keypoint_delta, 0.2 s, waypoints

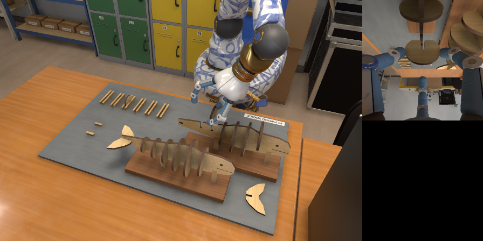R 76 495 592, -45 88 17, -72 -24 -65, 68, tips 0 -40 146, 33 22 148, -40 23 146. Base. Camera 686, 0 67 74, 100 1 0

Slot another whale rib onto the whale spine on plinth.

R498507503494499486515507505t500505499i496495499m500500500 B500500500
